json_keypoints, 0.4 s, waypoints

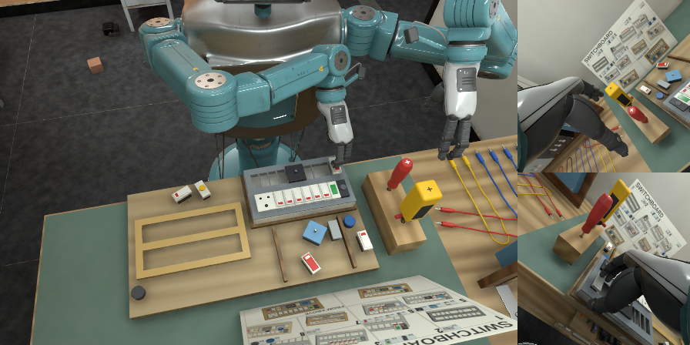R 345 157 104, 0 0 -100, 99 10 0, 50, tips 16 14 125, 21 79 125, 4 79 126. L 431 309 279, 0 0 -100, -100 0 0, 96, tips 15 12 123, 21 -106 124, 4 -106 125. Camera 842 -78 854, -51 5 -86, 9 100 0
{"right": {"points": [344.6, 157.4, 224.3, 310.0, 154.0, 104.3, 379.4, 161.0, 104.3], "thumb": [15.5, 14.5, 124.7], "index": [21.2, 79.2, 125.5], "middle": [3.8, 79.3, 125.5]}, "left": {"points": [431.2, 309.2, 398.9, 373.2, 309.1, 278.9, 489.2, 309.2, 278.9], "thumb": [15.2, 12.0, 123.1], "index": [21.2, -105.7, 124.2], "middle": [4.1, -106.2, 125.3]}}

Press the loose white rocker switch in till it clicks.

{"right": {"points": [342.4, 157.4, 205.3, 307.5, 153.8, 85.4, 377.0, 160.8, 85.3], "thumb": [15.5, 14.1, 124.7], "index": [21.2, 79.6, 125.5], "middle": [3.8, 79.8, 125.4]}, "left": {"points": [431.7, 309.1, 399.0, 373.6, 309.0, 279.1, 489.6, 309.1, 279.0]}}
